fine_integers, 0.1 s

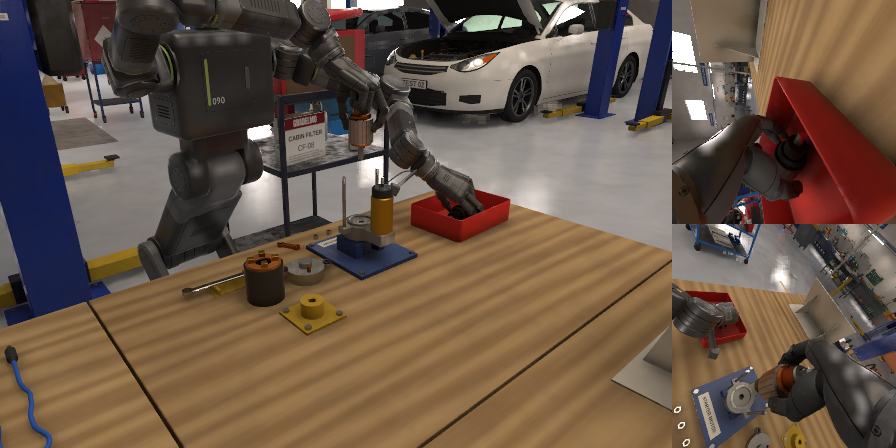R 463 48 1100, 0 0 -100, 88 47 0, 44, tips 16 17 124, 24 76 125, 6 76 125, -10 42 56, -22 42 51. L 548 353 835, 6 61 -79, -100 10 0, 66, tips 15 -6 124, 24 -87 125, 6 -87 126, -10 -40 64, -22 -40 58. Base. Camera 1147 -740 1312, -64 66 -39, 72 69 -2
46275,4817,110028,-16187,-26876,-13,4422,1557,1689,12442,2421,7581,12513,593,7643,12549,-1007,4220,5600,-2195,4197,5092,54763,35311,83483,-17398,19142,5963,6626,1486,-588,12441,2420,-8719,12533,614,-8710,12555,-980,-4017,6394,-2162,-3968,5774,0,0,0

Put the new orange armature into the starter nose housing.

46240,4790,110284,-16191,-26880,-9,2978,1743,4458,11731,2230,6179,12306,566,6163,12110,-1009,4299,5518,-2158,4197,5081,54734,35322,83536,-17401,19130,5961,6671,1468,-609,12443,2417,-8741,12532,609,-8716,12558,-981,-3978,6562,-2177,-3961,5923,-15,3,0
